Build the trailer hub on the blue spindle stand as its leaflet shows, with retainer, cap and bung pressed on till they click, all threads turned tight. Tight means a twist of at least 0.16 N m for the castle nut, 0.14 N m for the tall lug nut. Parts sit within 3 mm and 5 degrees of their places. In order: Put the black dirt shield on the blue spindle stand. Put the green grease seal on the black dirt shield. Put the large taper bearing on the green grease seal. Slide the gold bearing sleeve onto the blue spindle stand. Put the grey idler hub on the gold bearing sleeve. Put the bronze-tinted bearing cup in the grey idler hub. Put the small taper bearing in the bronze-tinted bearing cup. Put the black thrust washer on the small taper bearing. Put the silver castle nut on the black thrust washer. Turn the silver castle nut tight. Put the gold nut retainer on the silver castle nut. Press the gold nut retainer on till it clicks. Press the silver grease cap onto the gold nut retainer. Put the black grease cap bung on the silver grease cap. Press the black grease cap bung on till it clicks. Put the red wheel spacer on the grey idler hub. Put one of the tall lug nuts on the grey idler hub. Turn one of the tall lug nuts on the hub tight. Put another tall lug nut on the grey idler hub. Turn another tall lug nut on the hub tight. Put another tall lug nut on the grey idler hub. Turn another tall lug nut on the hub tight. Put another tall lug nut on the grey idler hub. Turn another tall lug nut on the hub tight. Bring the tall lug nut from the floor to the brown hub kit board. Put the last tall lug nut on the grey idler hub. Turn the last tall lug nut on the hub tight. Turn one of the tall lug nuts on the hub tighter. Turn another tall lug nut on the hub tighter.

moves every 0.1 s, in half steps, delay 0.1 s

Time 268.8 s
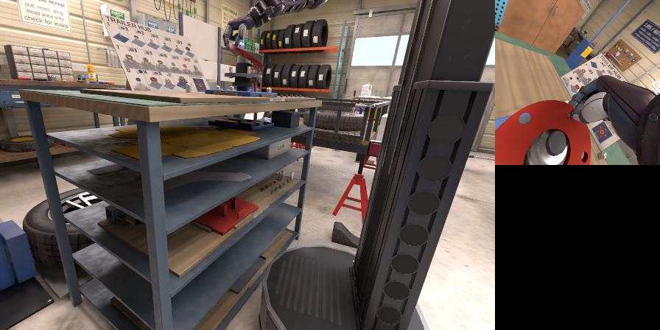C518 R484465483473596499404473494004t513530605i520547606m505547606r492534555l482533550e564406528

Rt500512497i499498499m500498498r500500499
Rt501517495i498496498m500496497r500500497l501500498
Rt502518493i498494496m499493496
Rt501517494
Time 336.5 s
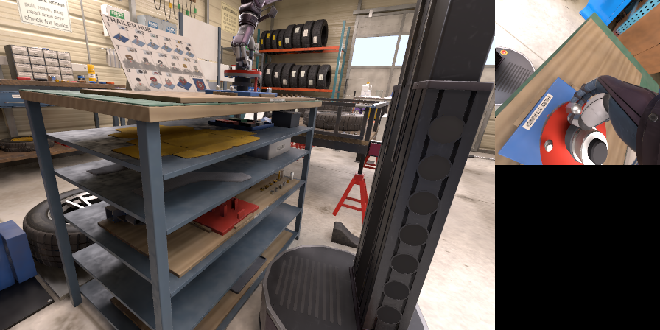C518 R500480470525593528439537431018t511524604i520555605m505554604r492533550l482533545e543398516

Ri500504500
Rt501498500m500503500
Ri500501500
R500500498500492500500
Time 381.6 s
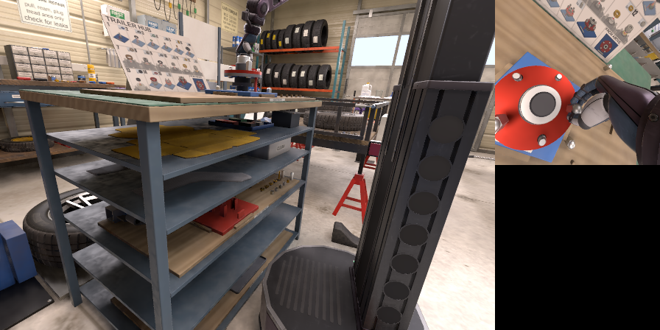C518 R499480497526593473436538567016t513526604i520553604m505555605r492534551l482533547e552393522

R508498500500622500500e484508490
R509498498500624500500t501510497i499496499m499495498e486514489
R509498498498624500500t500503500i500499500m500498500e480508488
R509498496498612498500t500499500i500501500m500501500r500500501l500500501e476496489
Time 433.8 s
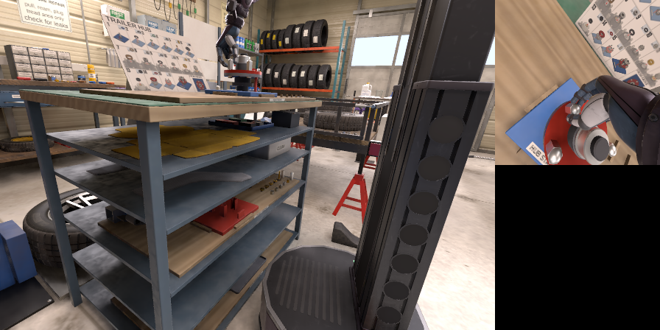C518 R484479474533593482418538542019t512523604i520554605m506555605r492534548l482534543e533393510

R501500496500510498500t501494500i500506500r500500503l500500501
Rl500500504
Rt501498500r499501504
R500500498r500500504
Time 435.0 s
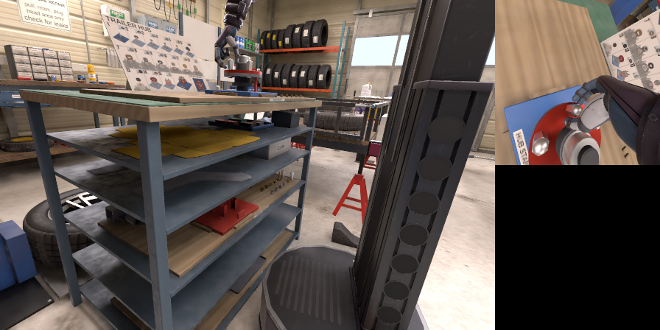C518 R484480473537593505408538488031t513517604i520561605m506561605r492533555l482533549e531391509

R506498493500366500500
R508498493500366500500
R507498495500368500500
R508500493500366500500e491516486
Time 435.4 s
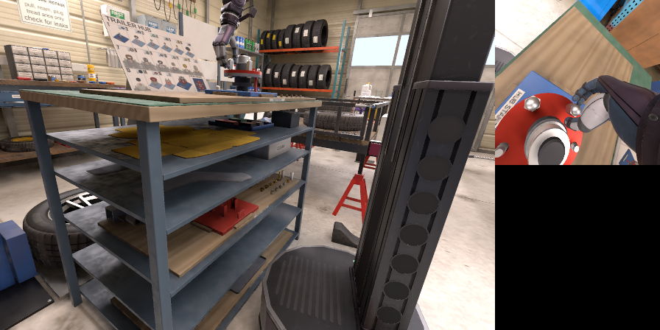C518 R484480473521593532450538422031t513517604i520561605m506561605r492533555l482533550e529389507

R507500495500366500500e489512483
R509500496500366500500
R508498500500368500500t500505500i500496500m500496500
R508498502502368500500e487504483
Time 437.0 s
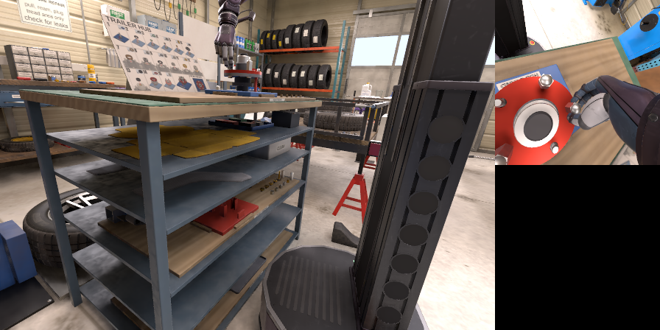C518 R484480473509592537478538410015t512525604i520554605m505553604r492533551l483533546e528392506

R496498499498634502500r500500498l500500498e513496515
R498498500500634502500
R498498500500634502500m500494498r499501499l500501499
R500498500500632500500t503514496i499494498m500495498l500501499
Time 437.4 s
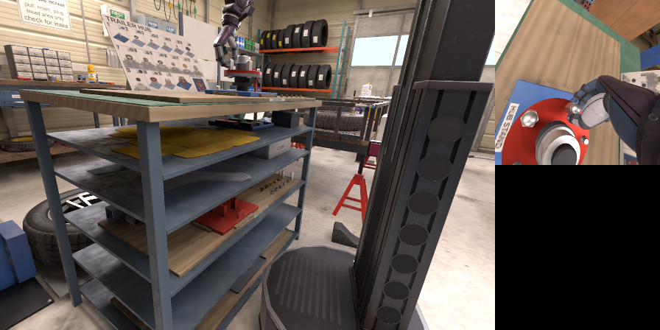C518 R484480474533593517417537459015t512525604i520553605m505552605r492533549l482533544e530390509

R500498502500632500500t502507498i499497499m500497499
R500498500500634500500t501500500i500501500m500500499r501499500l500499500
R500498498500582502500t500498500i500502500m500502500
R499498494500490500500t501497500i500504500m500505500e496494499
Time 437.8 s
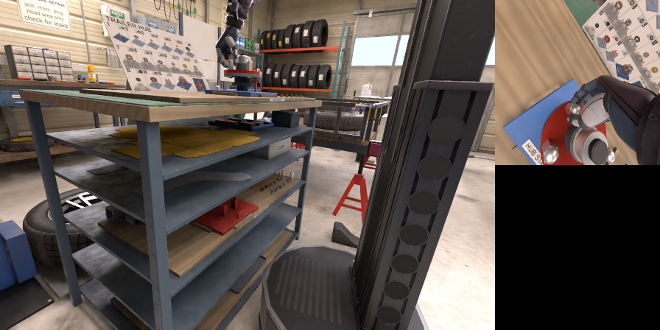C518 R484480474535593485414538536018t511523604i520554605m505553604r492533548l482534544e533395510

R498500491502410500500t501495500i500506500m500508501r500500502l500500501e492476500
R498500489502374500500t502494500r499500503l500500503e486472497
R502500490500368500500t501497500r499501505l501499503e487476495
R504498493500368500500i500502500l501500504
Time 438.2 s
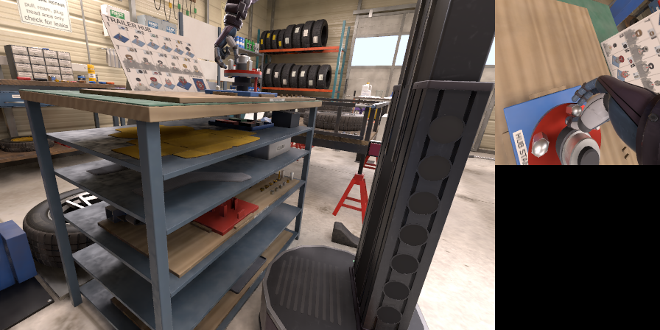C518 R484480473537593505408537488030t512518604i520560605m505560605r492533551l482533546e532392509

R506496493500366500500m501501500l500500503
R506498493502366500500r500500502
R506498493500366500500r500500502l500500501
R509500496500366500500l500500501
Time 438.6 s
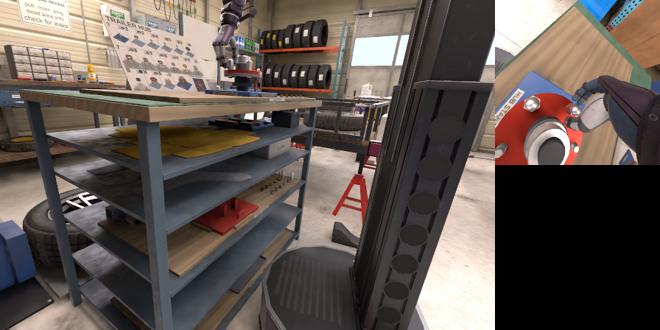C518 R484480473520593532450538422031t513518604i520561605m506561605r492534554l482533549e529390508

R509500496500368500500e489514483
R509498498500366500500e484508480
R509498498502368500500t500504500i500496500m500495500e482504480
R508498502502366500500e482506480
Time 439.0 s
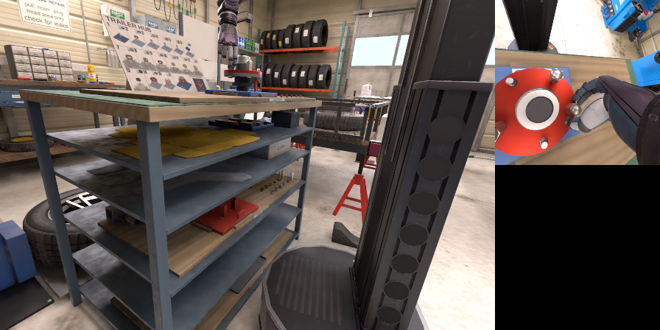C518 R485480473489593536527537411031t513518604i520561605m506561605r492534555l482533550e528393505

R506498501502368500500t500504500m500495500e482500480
R505500503500368500500t500503500i500496500m500496500
R503500503500394500500t500503500
R502500502500438498500t500499500i500501500m500499500
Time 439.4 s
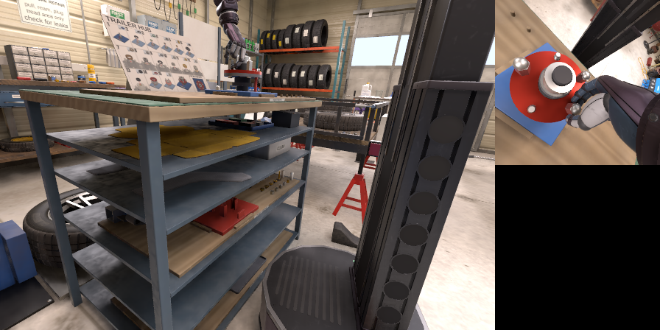C518 R485480473465593515584538462021t513522604i520556605m506555605r492534555l482533550e525393502

Rt500505499i500499500m500497499
R500498498t501510497i499497499m499495498r500500497l501500498
Rt501509498
R500498498502510502500t501507498
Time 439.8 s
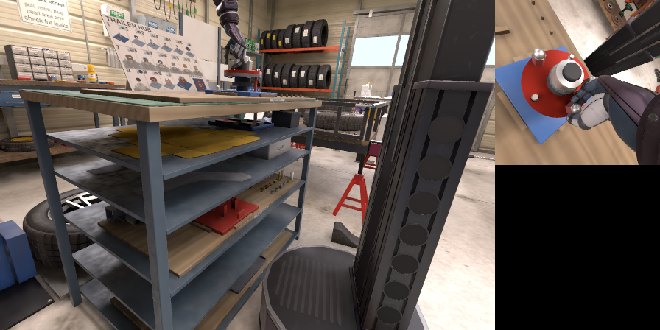C518 R485480473464593509590537477017t513525604i520555605m505554605r492534554l482533549e524393501

R501500496502550502500t501508498i500497499m500495498r500500498l501500498e503498505
R499500494500594502500r500500498
R498500491500624500500t501510497i500496499m500494498r500500498l500500498
R497500493500632500500t501512496i499495499m500493497r500500498l500500498e515500517
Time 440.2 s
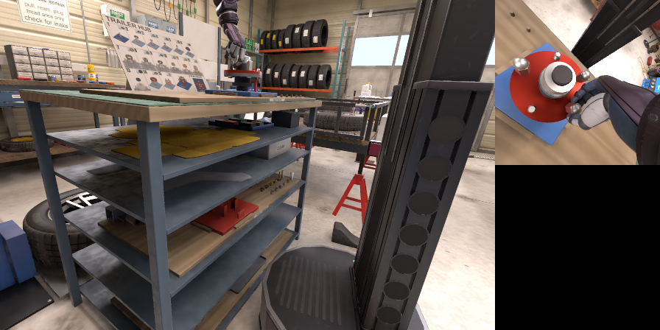C518 R485480473469593522575538445016t512525604i520555604m505554605r492534551l483533547e525393502

R495498493500634500500t502514496i499495499r500500498
R495498495500634502500r500500498l500501498
R495498497500634502500t502515495i499494498m500492497r500501498e518488522
R495498497500632502500i499493498
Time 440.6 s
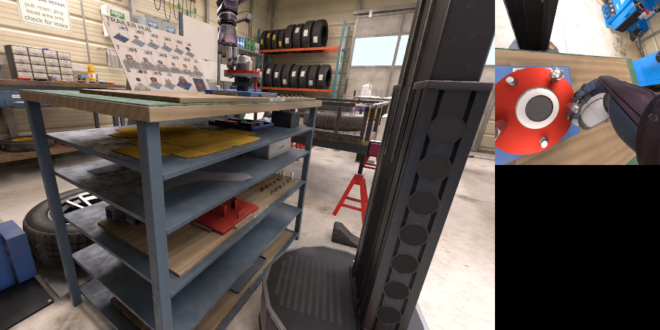C518 R484480473497592538507538408015t512526604i520554605m505553604r492534549l482533544e527393505

R494498499500634502500t502515495l500501499e507478514
R496498499500634502500
R496498499498632502500r500501499
R498498500498632500500
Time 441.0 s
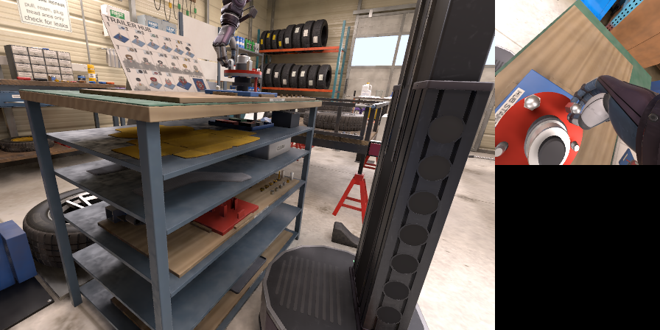C518 R484480473526593527434538435015t512526604i520554604m504553604r492535548l482535543e529390508

R498498502500632500500e510508508
R500498502500634500500t502512496i499496499m500495498
R500498502500632500500t501504499i500499500m500498500
R500498500500618500500t500499500i500501500m500501500e508520500
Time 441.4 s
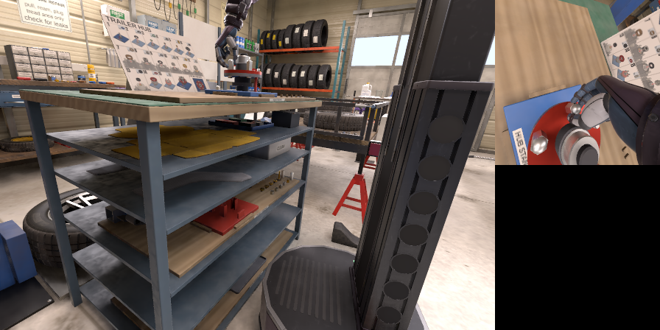C518 R484480474537593497408537508015t511525604i520554604m504553605r492535547l482535543e532391509

R499498496502536500500t500497500i500503500m500503500
R498498491502446500500t501496500i500505500m500506500
R498500491502386500500t502495500i500505500m500508500r500500503l500500502e492476500
R502500492500370500500t502495500m501505500r500499503l500499503e488472497
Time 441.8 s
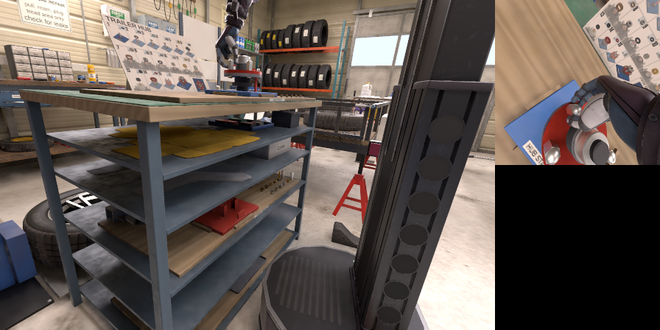C518 R484480473537593493409537517024t511521604i520558605m504557605r492535547l482535543e532393509

R504498493500368500500t501497501i500502501r500499506l500500504
R504498493500366500500i500502501l500499504
R504498491500366500500r500499504l500500502
R506498491502368500500m500501501l501499503
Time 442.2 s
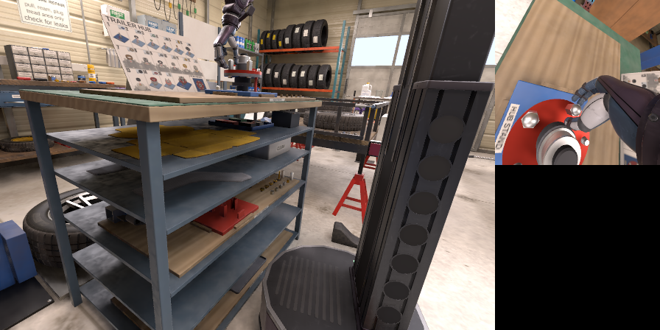C518 R484480473529593523427537442031t513517605i520561605m505561605r492534553l482534548e530389508

R508498493502366500500
R509498496500366500500l500500501
R511500498500368500500l500500501e487514483
R508500500500366500500t500507500i500494500m500494500e484508480
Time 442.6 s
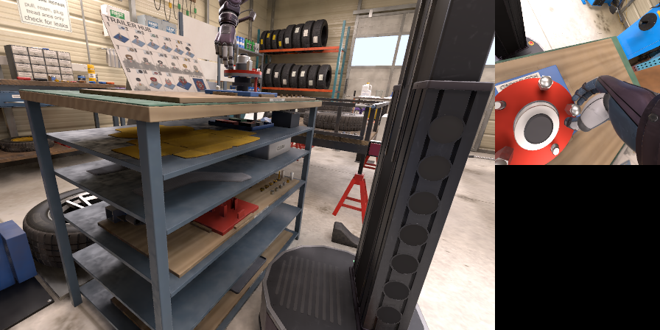C518 R484480473501593537496537407032t513517605i520561605m505562606r492533555l482533550e528392506

R508500500502366500500e484504480
R506498501502366500500t500506500i500494500m500494500e482502480
R505498503502366500500t500505499i500498499m500498499l500500499
R503498503500382498500t501510497i499495498m500495498r500501499l500500498
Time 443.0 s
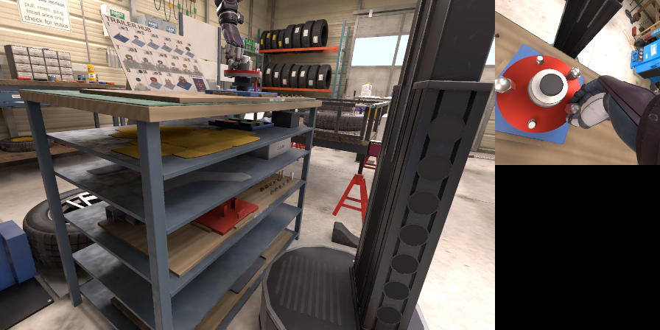C518 R485480473472593525568538438020t513523605i520556606m505555606r492533555l482533551e525393503

R502500498500464498500t501516495i499492498m500493497r500500497
R499500494500554500500t500517494m500493497l501500498e505500505
R498500491502614502500i499493498m500492497r500500498l501500498
R496500491502630502500t500513496i499496499m500493498r500500498
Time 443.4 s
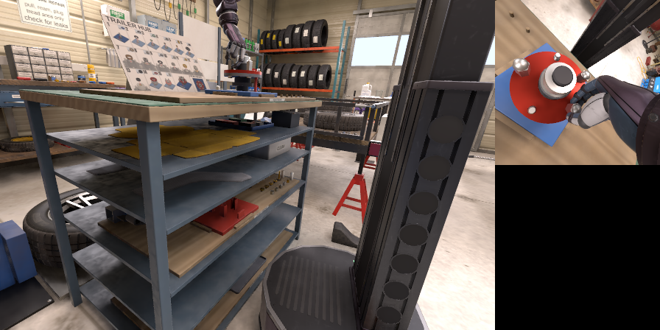C518 R485480473470593522575537445016t513526604i520553605m505555605r492533552l483533548e525393502

R495500493500634500500t500512497r500500498l500500498e516496520
R493498494500632500500t500512496i499497499m499494498r499500498l500500498
R493498496500632500500t500512496m499495498r499500498
R493498496500632502500t500509497i499498499m500496498r500500498l500500498e509484516
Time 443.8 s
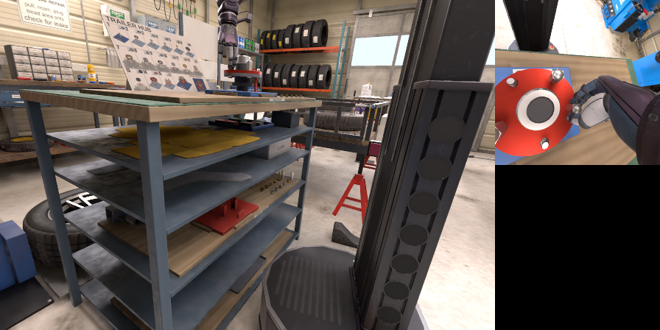C518 R485480473498593538507538408016t513525604i520553605m505554605r492533550l482533546e527393505

R492498498500634502500t500508498i500499500m500496499r500501498e505476513
R492498498500632502500t501511497i500498499m500495498l500501498e511488515
R494498499500634500500t502514496i499496499m500493498e517504516
R496498501500634500500m500494498r500501499
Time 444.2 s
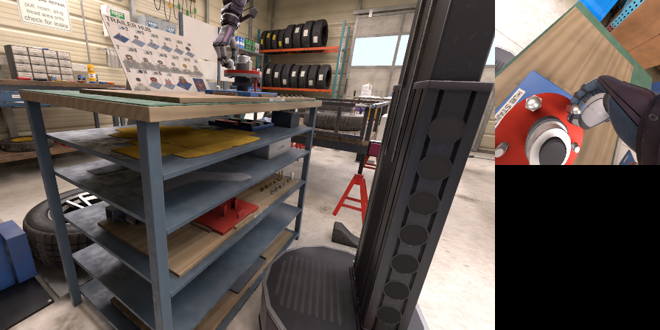C518 R484480473526593527434537434016t511525604i520552604m505554605r492534548l482534544e529390507

R495498503500634500500t504514496l500501499
R497500503500632500500t504510497i500498499m499495498
R499500504500634500500t502504499i500499500m500498499l500500501e510524500
R500498500500626500500t502499500i500501500m500502500r500499501l500499501
